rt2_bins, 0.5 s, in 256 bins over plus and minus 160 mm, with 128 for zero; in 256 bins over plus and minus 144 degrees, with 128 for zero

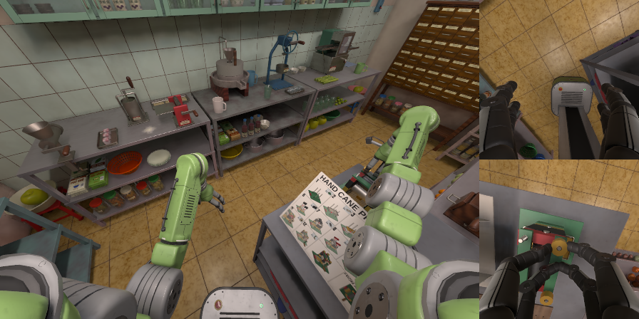R 563 -567 172, 0 0 -100, 67 -74 0, 18, tips 16 -16 145, 18 17 146, -18 4 145, -18 -5 145. L 435 148 88, 0 0 -100, 0 -100 0, 126, tips 18 74 147, 18 -74 147, -18 -74 147, -18 74 147. Base. Camera 115 -1 708, 69 1 -72, 1 -100 0

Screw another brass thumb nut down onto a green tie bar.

0 127 130 128 128 128 121 248 129 128 128 127 128 127 128 128 128 128 128 128 128 128 128 128 128 128 0 128 128 128 128 128 128 128 128 128 128 128 128 128 128 128
